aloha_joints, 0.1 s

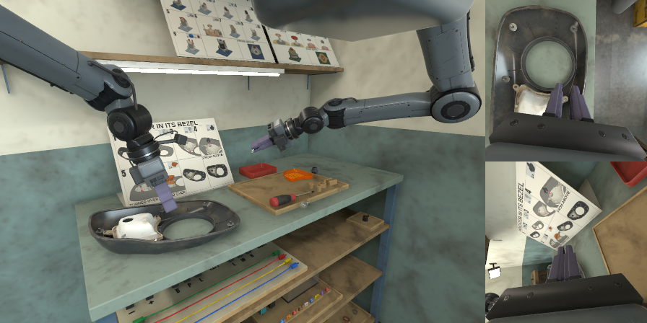R joints -14 38 -15 113 -23 -14 -84, 459 -170 1033, 69 56 -46, -7 -58 -81, 3. L joints 63 54 -100 111 -55 -12 -141, 335 193 964, -9 -28 -96, -98 20 3, 18. Torso joints 620. Base. Camera -224 364 1217, 79 -55 -26, -58 -82 -2
[1.098, 0.937, -1.747, 1.940, -0.956, -0.206, -2.465, 0.19, -0.249, 0.662, -0.262, 1.979, -0.409, -0.245, -1.464, 0.03, 0.620, 0.000, 0.000, 0.000]

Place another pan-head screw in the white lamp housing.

[1.010, 0.961, -1.673, 1.888, -0.799, 0.015, -2.400, 0.19, -0.298, 0.670, -0.254, 1.894, -0.419, 0.184, -1.540, 0.04, 0.620, 0.000, 0.000, 0.000]
